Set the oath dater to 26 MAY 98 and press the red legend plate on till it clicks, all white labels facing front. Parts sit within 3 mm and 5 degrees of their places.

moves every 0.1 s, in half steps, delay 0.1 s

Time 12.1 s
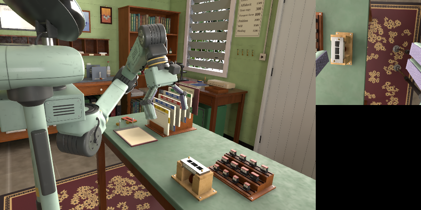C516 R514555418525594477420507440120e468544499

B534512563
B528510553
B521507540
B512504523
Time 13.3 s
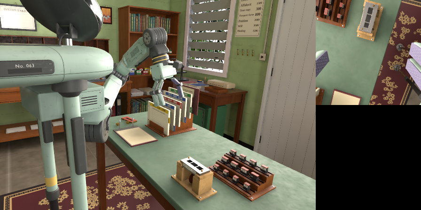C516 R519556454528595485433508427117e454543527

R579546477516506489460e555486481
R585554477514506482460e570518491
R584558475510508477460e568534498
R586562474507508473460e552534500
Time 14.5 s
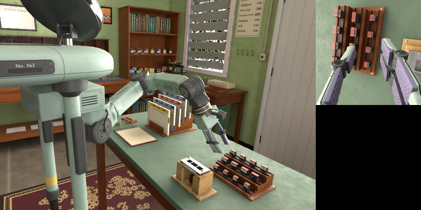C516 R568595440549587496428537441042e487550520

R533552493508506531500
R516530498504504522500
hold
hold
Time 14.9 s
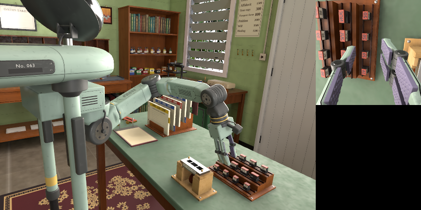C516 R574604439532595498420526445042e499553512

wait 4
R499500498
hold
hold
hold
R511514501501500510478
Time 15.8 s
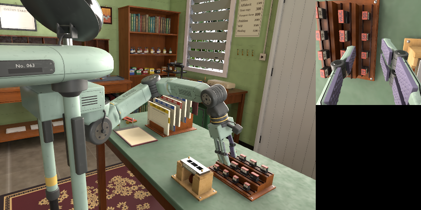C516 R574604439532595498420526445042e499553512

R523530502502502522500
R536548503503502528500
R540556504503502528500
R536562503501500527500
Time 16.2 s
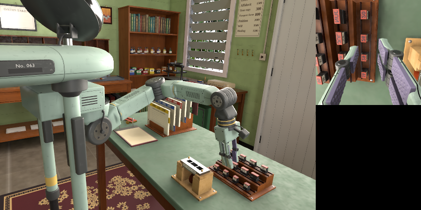C516 R578609439520598499417516446028e505555508

R528562503501500527500
R515550500501500520500
R506536500501500512500
R502520499501500504500
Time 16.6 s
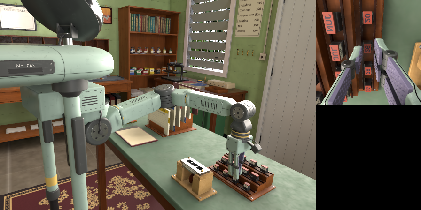C516 R584622440501600500415500447020e515563499

hold
hold
hold
R500500500500500500480
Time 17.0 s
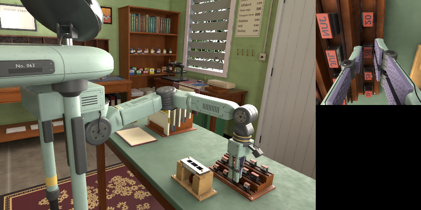C516 R584624440500600500415500447020e515564499

hold
hold
hold
hold
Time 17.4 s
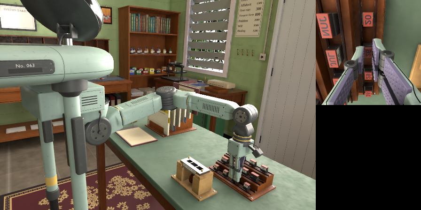C516 R584624440500600500415500447013e515564499

hold
R498486501
R494464502
R478440504
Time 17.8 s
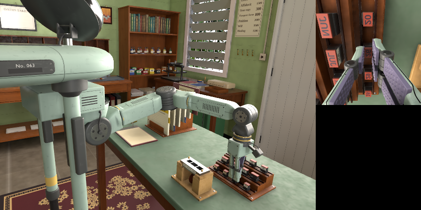C516 R584623440500600500415500447012e515563499

R454424504e473468522
R427422507
R409432510
R399444511
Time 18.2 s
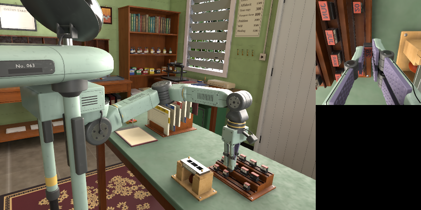C516 R573608441501600500415501447012e507555505

R392456513
R390466513
R386476514
R399492511
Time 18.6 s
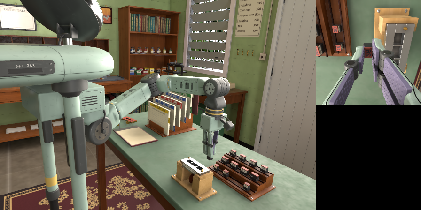C516 R552599443501600500415501447012e494550515

R425514508501502502500
R459522503
R484514500
hold
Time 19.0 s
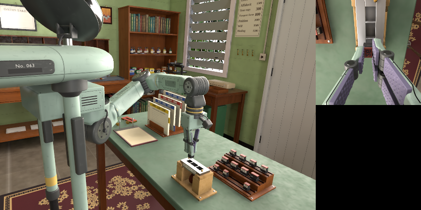C516 R539600445501600500415501448012e488550519

hold
R500500500
R500502500
R500506500
R499510498
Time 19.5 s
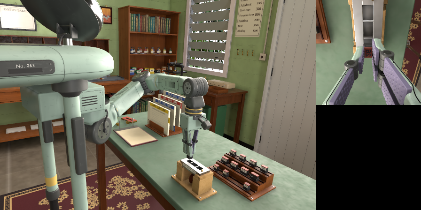C516 R538601445500600500415500448012e488550519

R499512498
R499512498
R499514498
R500512500
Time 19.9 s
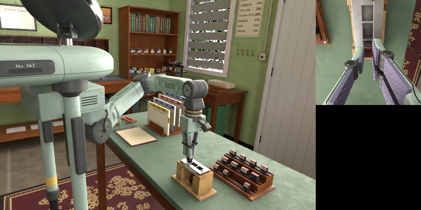C516 R538603444500600500415500448012e488551519

R500512500
R500512500
R500514500
R502512499
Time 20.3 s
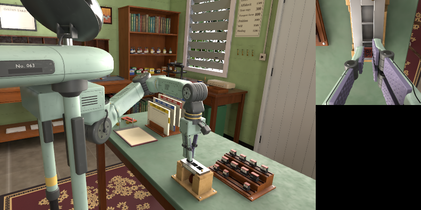C516 R538606444501600500415501448012e488553520

R502510499
R502506499
hold
hold
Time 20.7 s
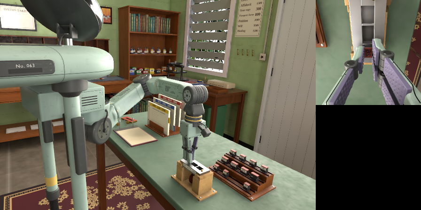C516 R538608444500600500415500448012e489553520

R500502500500500500510
R500502500500500500507
hold
hold
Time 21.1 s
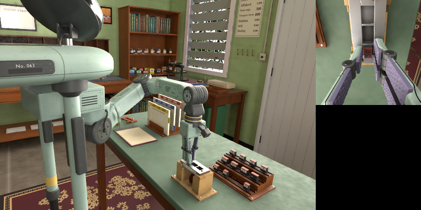C516 R538608444500600500415500448020e489553520

R502488499
R502468499
R516448500498500494500
R539436500498500486500
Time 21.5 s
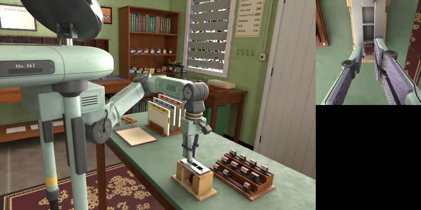C516 R539602444502600500415501448020e488551519

R564440499501500479500
R584456498499500475500
R595480497499500475500
R603494499499500473500
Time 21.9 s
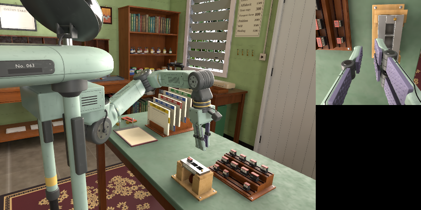C516 R552593444515599499416512448020e490548517

R605504498501500473500
R603510499499500473500
R603516499499500473500
R601522497499500473500
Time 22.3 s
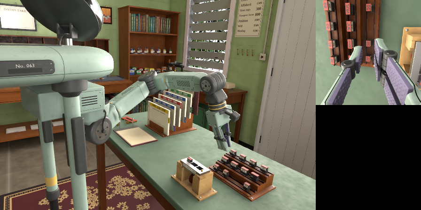C516 R574594444532595499419527447020e496549513

R599526498499500473500
R599530498499500473500
R584530498499500473500
R564528499501500473500
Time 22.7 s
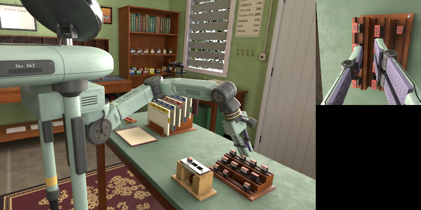C516 R596600443549587499426541447020e503555509

R539522498500500477500
R516512500
hold
R500500500
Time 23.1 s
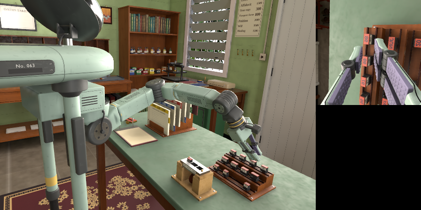C516 R601603443558582499430548447020e504557510

hold
hold
R508506500500500515500
R519510501500500531500
R529512500500500539500
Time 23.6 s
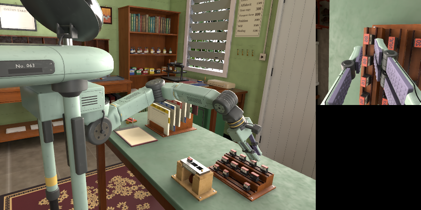C516 R602603443553585499428544447020e507557507

R534516501501500541500
R534522501501500541500
R531526500503500541500
R522530498503500541500
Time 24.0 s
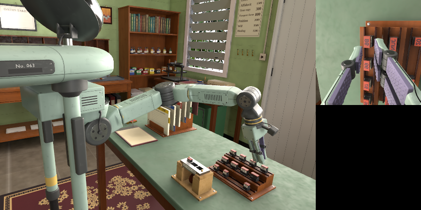C516 R608606444529596499419524447020e516559496

R512528499502500537500
R504522501502498529500
R502516501501498518500
hold
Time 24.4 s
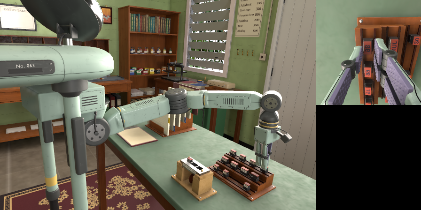C516 R611612443503600500415503447020e526562479

R501504502
hold
hold
R500500500500500500481
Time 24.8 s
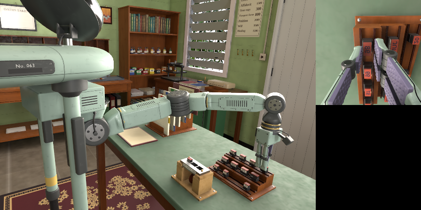C516 R611613444500600500415500447020e527563477

hold
hold
hold
hold
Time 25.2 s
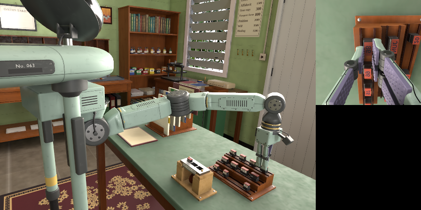C516 R611613444500600500415500447013e527563477

hold
R500496500
R498480499
R491460496
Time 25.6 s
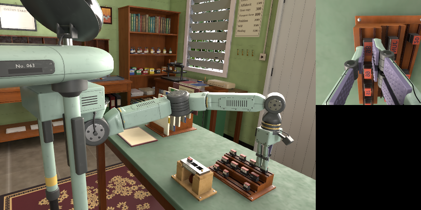C516 R611612444500600500415500447012e527563476

R463446493
R435444491
R414456488
R401468486
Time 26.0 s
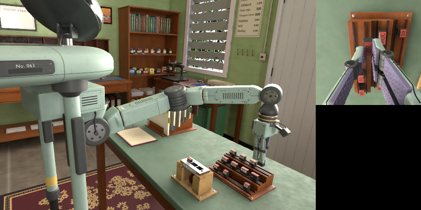C516 R604603442501600500415501447012e524558482

R394480485e456486568
R394486485
R392492484
R394496483
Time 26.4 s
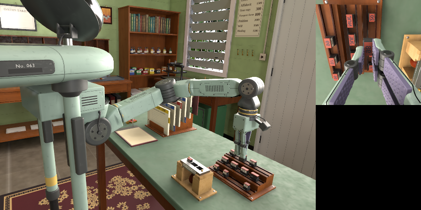C516 R581598439501600500415501447012e512553499

R394502483
R396506485
R396508483
R403512485
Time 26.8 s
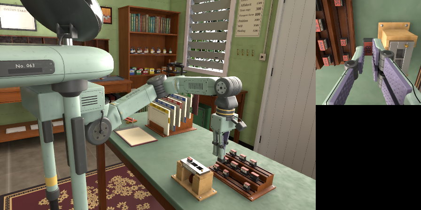C516 R562598436501600500415501447012e505551505

R422516488
R448520491
R474514495
hold
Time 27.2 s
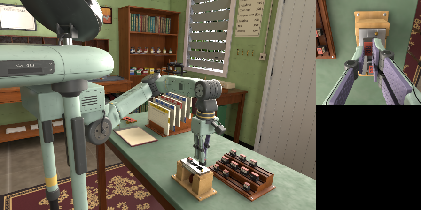C516 R545602433500600500415500447012e500551511

R498500501500502500500
R500500500
R500500500500500500500
hold
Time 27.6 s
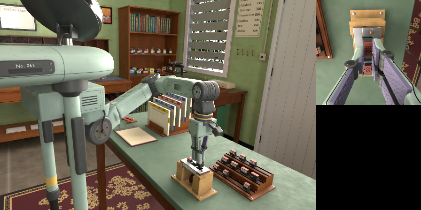C516 R545602433500600500415500448012e500551511

R500504500
R499508502
R499512502
R500512500
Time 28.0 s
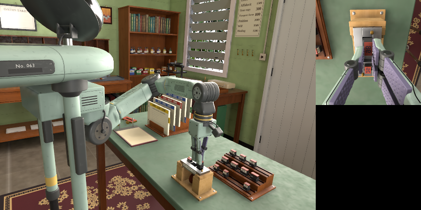C516 R545603433500600500415500447012e500552511

R500512500
R500512500
R500514500
R500516500
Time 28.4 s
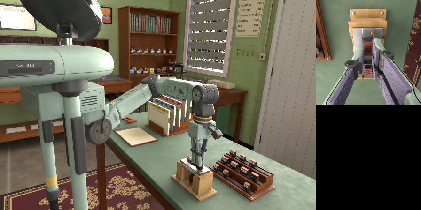C516 R545606434500600500415500447012e500553512

R501512502
R499510502
hold
hold
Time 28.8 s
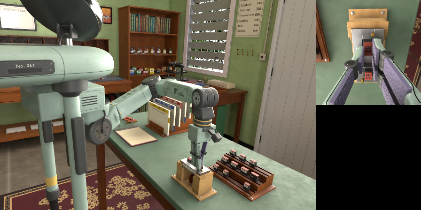C516 R545608434500600500415500447012e500554512

R500502500500500500510
R500502500500500500507
hold
hold
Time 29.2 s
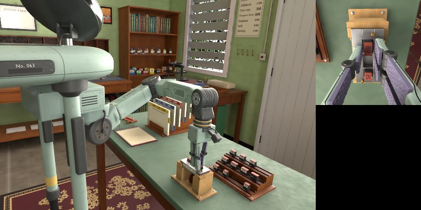C516 R545608434500600500415500447020e500554512

R500496500
R502480501
R506462507501500498500
R520452528503500487500
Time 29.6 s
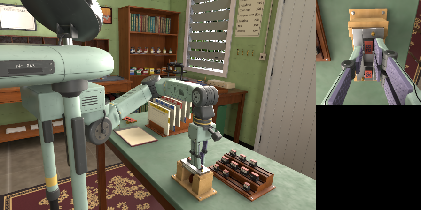C516 R545605434500600500415500447020e499553512

R536454548503500474500
R553472566505500465500
R559496573505500465500
R562514576505500465500
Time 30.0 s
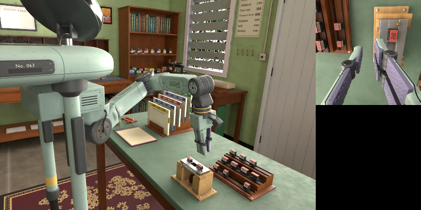C516 R555598446521598503417520448020e490551518

R562524576505500465500e457536539
R562532574507500463500
R558536569507500463500
R545536552505500465500
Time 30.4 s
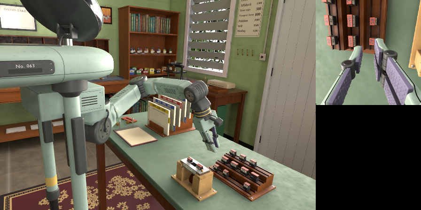C516 R566603460541591506423539449020e483556524

R532530533504500468500
R516518514502500479500
R505508505
hold
